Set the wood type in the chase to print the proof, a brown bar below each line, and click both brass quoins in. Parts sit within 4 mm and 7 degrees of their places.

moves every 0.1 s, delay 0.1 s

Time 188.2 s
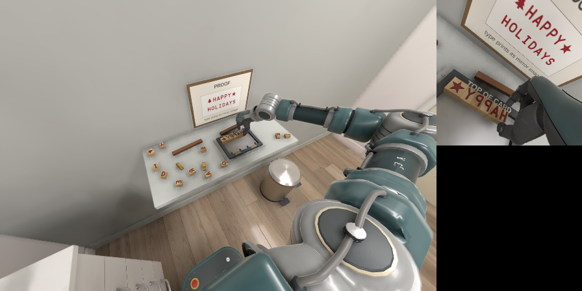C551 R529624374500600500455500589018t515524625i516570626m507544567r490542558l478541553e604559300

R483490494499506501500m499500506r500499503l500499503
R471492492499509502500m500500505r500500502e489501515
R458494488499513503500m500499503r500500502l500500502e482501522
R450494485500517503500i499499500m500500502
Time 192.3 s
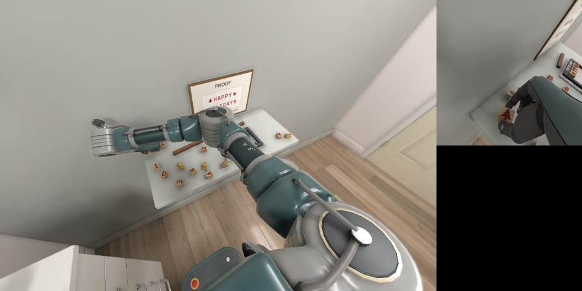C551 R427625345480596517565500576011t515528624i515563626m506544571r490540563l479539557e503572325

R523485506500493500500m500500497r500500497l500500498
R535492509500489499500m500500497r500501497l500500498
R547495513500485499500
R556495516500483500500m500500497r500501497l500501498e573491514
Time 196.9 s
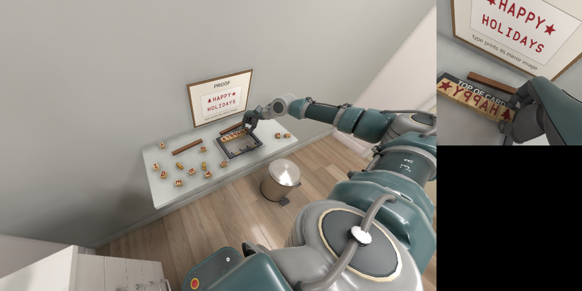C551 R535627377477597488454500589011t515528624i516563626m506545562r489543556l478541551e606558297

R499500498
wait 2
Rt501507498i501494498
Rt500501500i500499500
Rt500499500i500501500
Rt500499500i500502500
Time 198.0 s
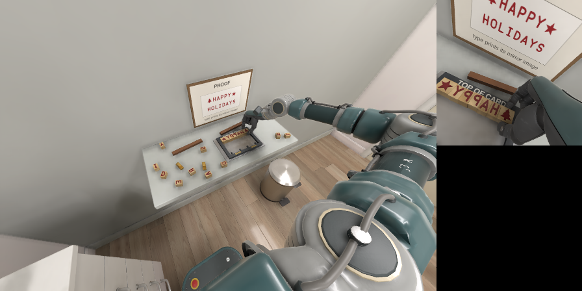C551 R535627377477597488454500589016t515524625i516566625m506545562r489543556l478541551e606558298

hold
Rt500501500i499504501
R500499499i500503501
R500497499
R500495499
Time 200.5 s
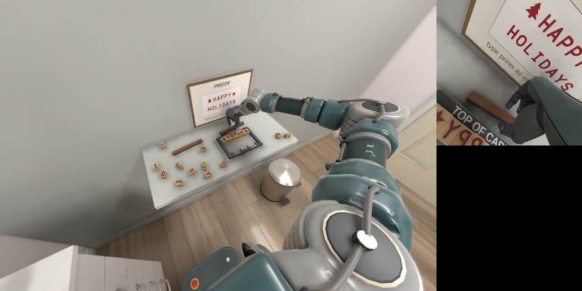C551 R519630386500600500443500582010t515529624i515565625m507544574r490540566l479539559e592561312

Rt500506499i500494499m500500498r500501498l500500498
R499499498t500499501i499500500m500500501r500500499l501500500
Rr500500501l500500501
Ri500503501r500500501
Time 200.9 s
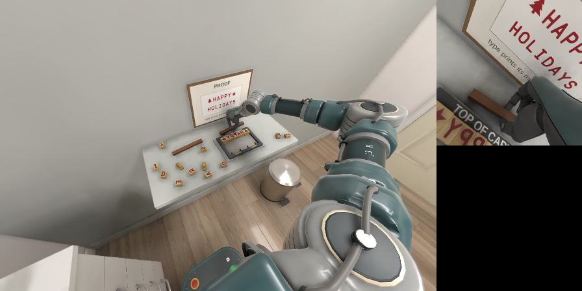C551 R519631386500600500443500582010t515529625i515564625m507544574r490540566l479539559e592561313

R500500499t500504500i501496500
R500501499t500507500i501494500
Ri501494500
Rt500502499i500498499
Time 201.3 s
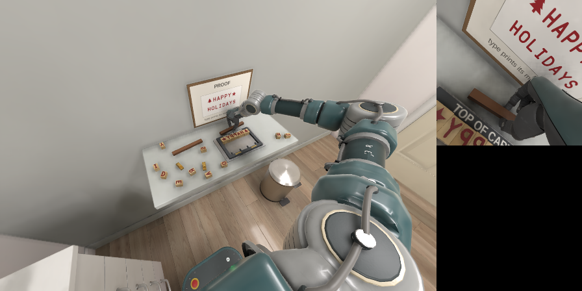C551 R519631387500600500443500582005t515532625i516561626m507544575r490540566l478539560e592561313

R499499499t500506498i500494498m500500499r500500499l501500499
R499495499t501510497i501490497m500500497r500500497l501500497
R499490498t501513496i502488496
R500485498t501512496m500500497r500500497l501500497
R502482492t501513496i502488496m500500497r500500497l501500497
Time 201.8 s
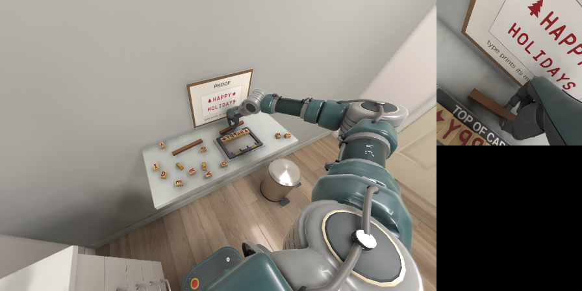C551 R519629386500600500443500582004t515533624i516560625m507544572r490540563l479539557e593560312

R506478477500502500500m500500497
R511480461500505500500m500500497r500500497l500500498
R515489447500507500500
R516498444500507500500m500500497r500501497l500501498
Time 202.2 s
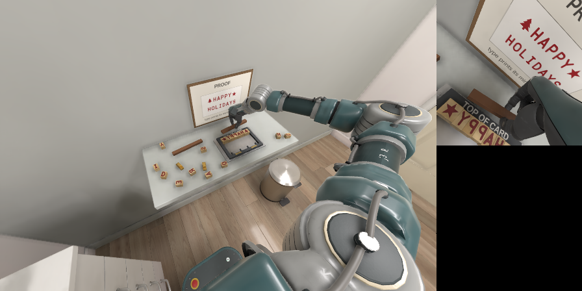C551 R522621375500600500447500585004t515533624i516560625m507544568r490540560l479539554e602558302

R514505452500506500500
R509507467500504500500m500500497r500501498
R503506483499502500500m500500497l500501499
hold
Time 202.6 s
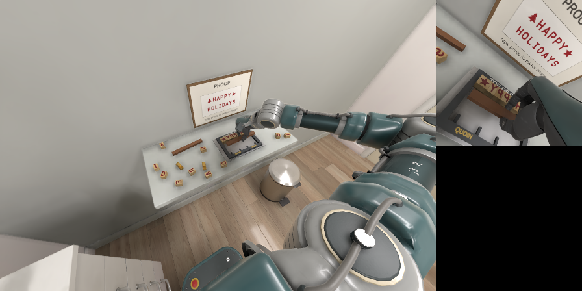C551 R528623358500600501453499588004t515533624i516560625m507544565r490541557l479540552e608557294

Rm500501498r499501499
hold
hold
hold
R501499499
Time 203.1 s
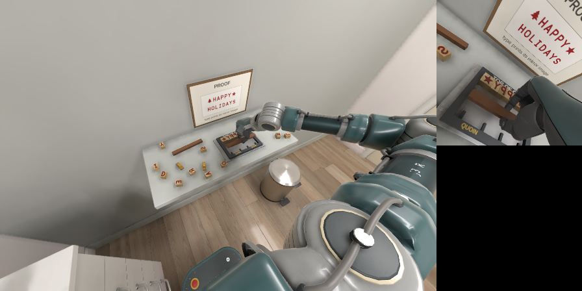C551 R528623358500600500453500589004t515533624i516560625m507545563r490542557l479541551e608557294

hold
hold
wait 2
R499500499501500498500
R499501499502500497500
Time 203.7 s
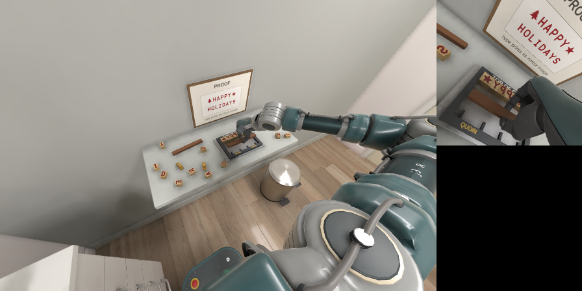C551 R528623358500600500454500589004t515533624i516560625m507545563r490542557l479541551e608557294

R499503498
R499504498501501498500
R499505498
R499505499501500499500
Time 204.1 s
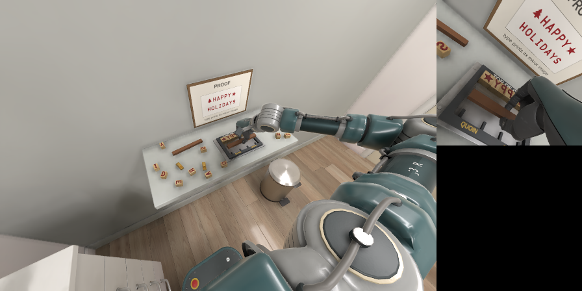C551 R528625358504600502454500589004t515533624i516560625m507545563r490542557l479541551e608557295

R499505499
R498503498500500499500
R498503498
R499503498499500501500
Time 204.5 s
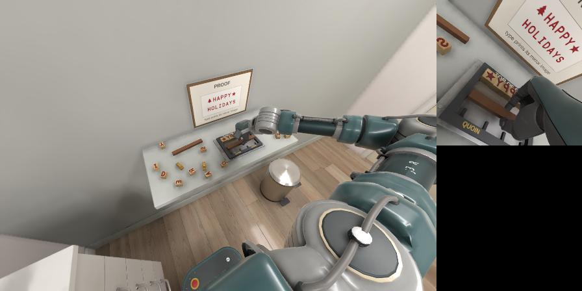C551 R527627358505600502454500589004t515533624i516560625m507545563r490542557l479541551e607558296

R501504499499500503500
R501504499499500504500
R501503499499500503500
R500503499
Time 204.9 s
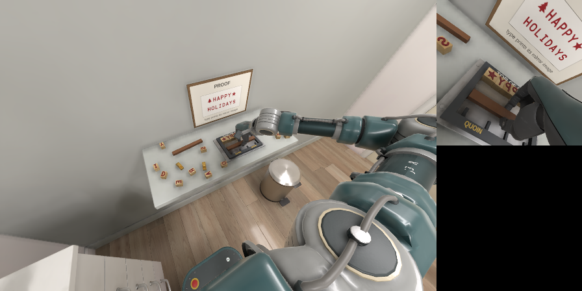C551 R528629358501600500454500589004t515533624i516560625m507545563r490542557l479541551e608558295

R499502499
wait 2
Rt502511497i502490497r500501499l500501499
Rt501505499i501495499l500501500
Rt500499500i499500500r500499500l500500501
Ri500501500r500499501l500499501
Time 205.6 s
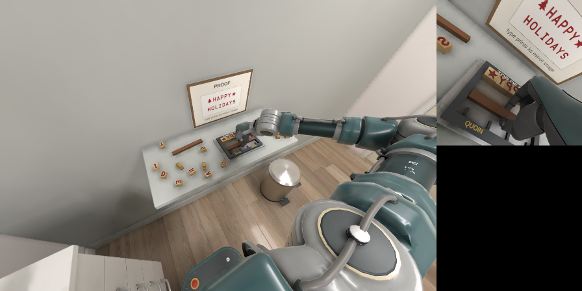C551 R528630358500600500454500589007t515532625i515561626m507545563r490542557l478541552e608558295

Rt500498500i500502500
R500500499t500498500i500502500
Rt500496500i499504500
Rt500496500i499505500m500498503r500499504l501500502
Ri499505500m500499503l501497503
Ri499504500m499499507l501499505
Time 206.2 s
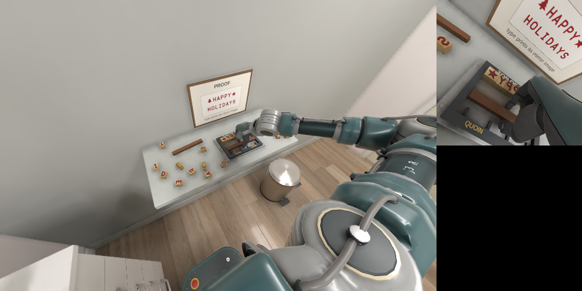C551 R528630358500600500454500589012t515527625i515566625m507544564r490541559l478541553e608558295

Ri500503500m499500504r500501504
R501499498507500504500l500500503
R502497497516499508500m500499504r500500503l500500502
R502496494520499510500i500498500l500500502
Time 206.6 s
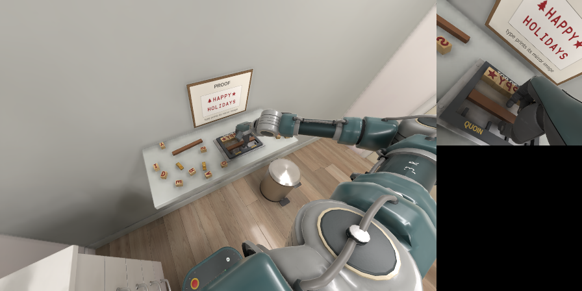C551 R528629358496600507454492589015t515526625i515570626m506544569r490541564l478539558e610557291

R501496494520499510500i500497500r500500502
R501497494518500510500m500501502r500499501
R501497495517500509500r500499501
R500497497517500508500
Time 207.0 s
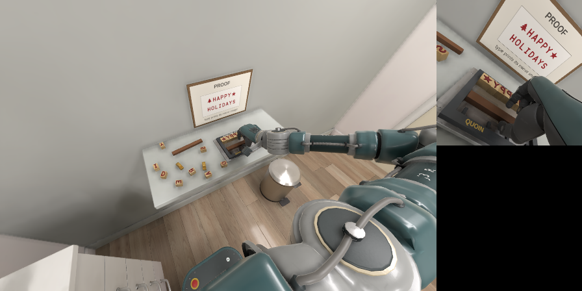C551 R528628357482593533457463582013t515527625i515567626m506543573r490540566l478539559e613556285

R498497499514499507500m500500501
R495497504m500500501
R493498510
R492499513501500500500
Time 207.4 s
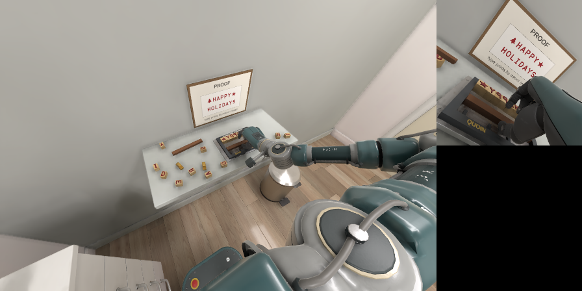C551 R527627359475585546460448575014t515527625i515567626m506543574r490540566l478539559e612557287

R493499513
R494499510e496505506
R496499506
R497499502
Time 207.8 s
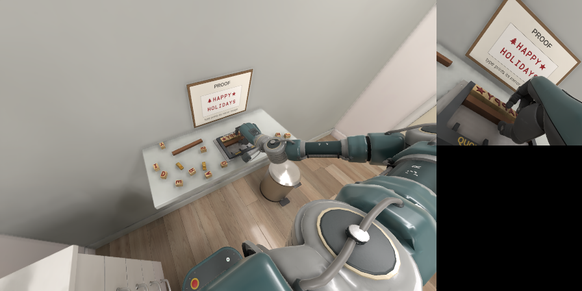C551 R525626364475585547460447575014t515527625i515567626m506543574r490540566l478539559e611558290

R499497500499500500500
R500496498498500499500
R501495497497500498500t500501500
hold
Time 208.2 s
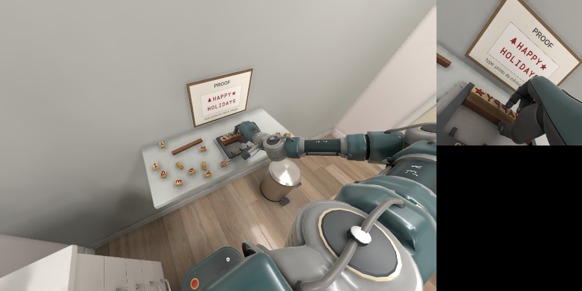C551 R524625364476586545459449576014t515526625i515567626m506543574r490540566l478539559e611558290

hold
hold
R490491497498500499500t500501500i500498500
R478483496496499498500
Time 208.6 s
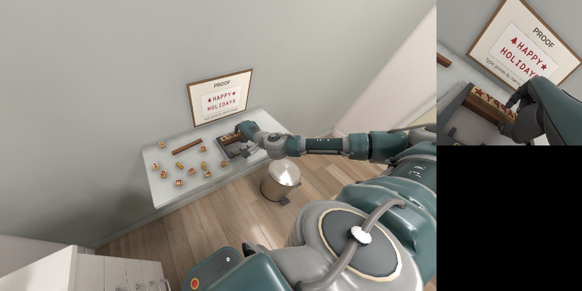C551 R524625364477587543459451577013t515527625i515567626m506543574r490540566l478539559e611557290

R460483494492498496500
R446489492488498494500
R437494491486497492500
R435496491486496491500e452503553
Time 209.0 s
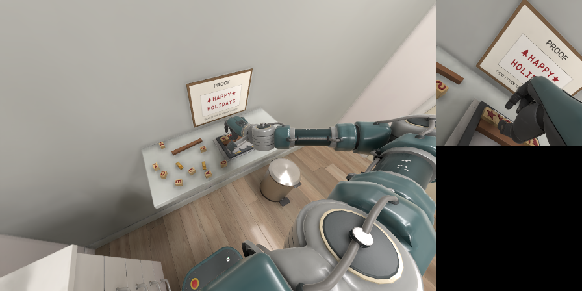C551 R506619361482593531454464581011t515528625i515565626m506543574r490540566l478539559e600560305

R435498491487497492500e443497552
R436499490487497492500
R440502490487497492500
R446504491489497493500
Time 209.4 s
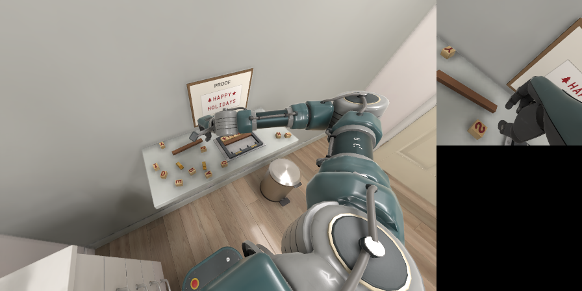C551 R480619357493599511447487583011t515528625i515565626m506543574r490540566l478539559e575558324

R460508493492498495500
R476509495495499497500
R490506497
hold
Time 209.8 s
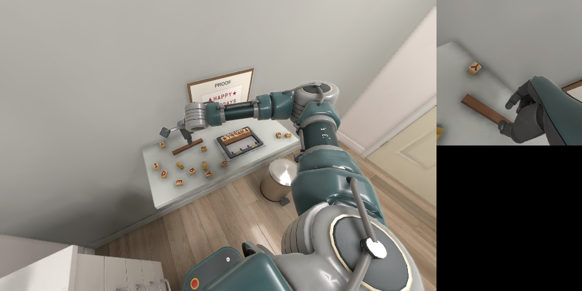C551 R466623354500600500444500583011t515528625i515565626m506543574r490540566l478539559e562559330

hold
R500507499e500501500
R501514500e499503500
R501517500500501500500
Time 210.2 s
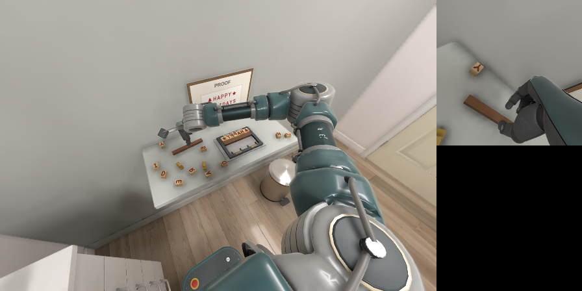C551 R466625354500600500444500583011t515528625i515565626m506543574r490540566l478539559e562560330

R500516499
R500510498
hold
hold
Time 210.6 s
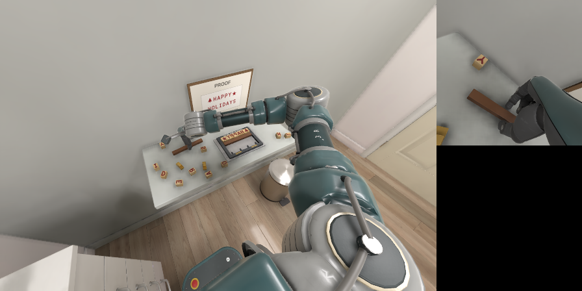C551 R466630354500600500445500583011t515528625i515565626m506543574r490540566l478539559e561562330

hold
R499500498500500499500t500506500i500494500
R499501498
Rt500506500i501494500
Rt500502499i500497499
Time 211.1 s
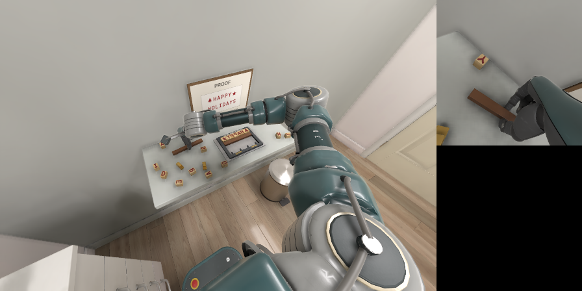C551 R466631354500600500445500583006t515532625i515561626m506543574r490540566l478539559e561562330

R500496499t500506498i501493498m500500499r500500499
R499492499t501510496i502489496m500500497r500500497l501500497
R499487499t501513496i502488496
R501484498m500500497r500500497
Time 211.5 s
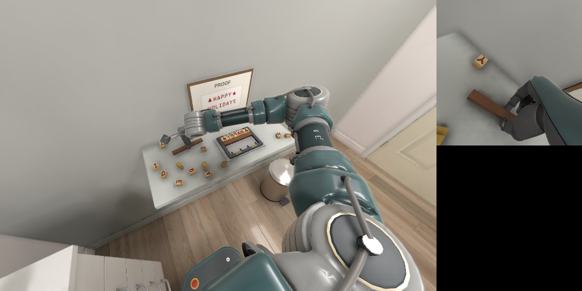C551 R466629354500600500445500583004t515532624i516560625m506543572r490540564l479539558e561561330

R507480498m500500497r500500497l501500498
R516479499m500500497l500500498
R531484500500501500500m500500497r500500497l500500498
R544491500500502500500m500500497l500500498e541493483
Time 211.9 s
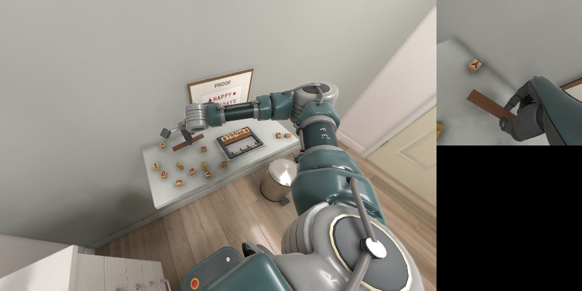C551 R471621354500600500445500583004t515533624i516559625m506544569r490540561l479540555e569558327

R553495499500503500500m500500497r500501497l500501498
R556496499500503500500
R557497500m500500497r500501498l500501498
R557499500499502500500
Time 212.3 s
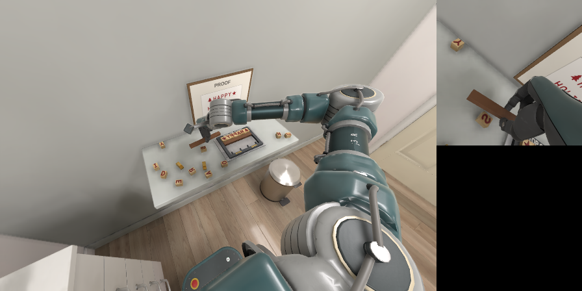C551 R493618355500600501448500586004t515533624i516559625m507544566r490540558l479540553e589556315

R557501500499503500500
R556503500500503499500t502512497m500501499r499501499l500501499
R551504500500502499500
R543505500500502500500
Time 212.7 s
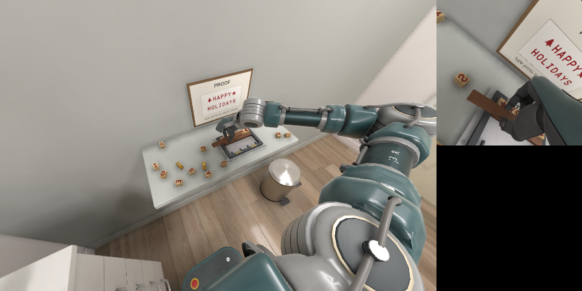C551 R517619355500600500451500587004t515533624i516560625m507544563r490541556l478541551e605557299

R530506500500502500500r500502499
R517507499
R507504499
hold
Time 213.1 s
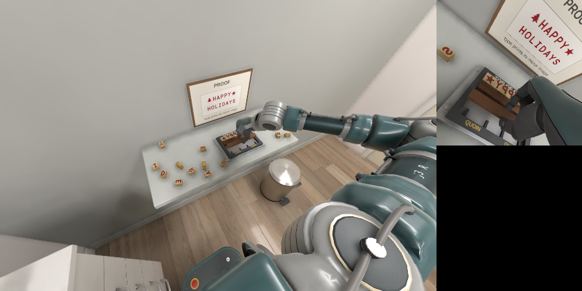C551 R528622356500600500453500588004t515533624i516560625m507545563r490543556l478542551e609557292

R500499499
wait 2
R499500499500500498500
R499501500500501497500
R499502500501501498500
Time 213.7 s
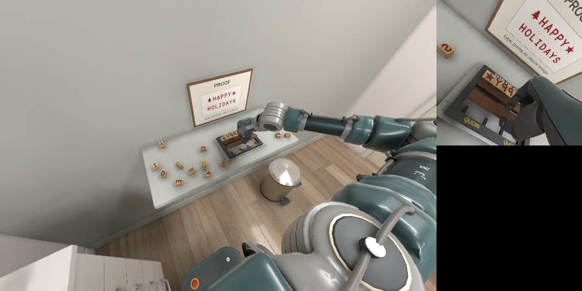C551 R529622356502600500453501588004t515533624i516560625m507545563r490543556l478542551e609557293

R500504499501500498500
R499505498
R499505498501500499500
R499506498501500499500
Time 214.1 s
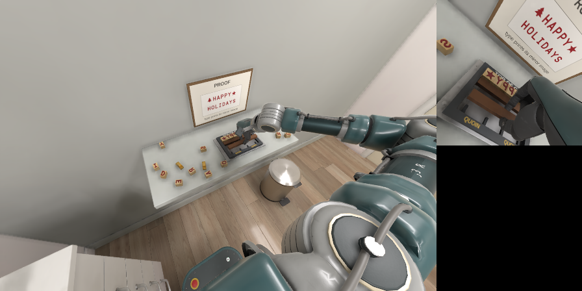C551 R529624356504600501453501589004t515533624i516560625m507545563r490543556l478542551e608557294

R499505498
R499503498
R499502498
R499503499499500502500
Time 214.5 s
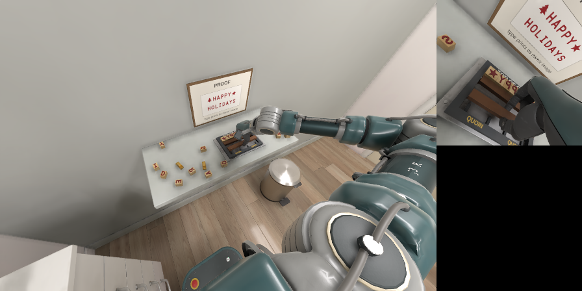C551 R528626356505600501453501589004t515533624i516560625m507545563r490543556l478542551e608557294

R500504500499500503500
R501504500499500503500
R501503499499500503500
R500503498
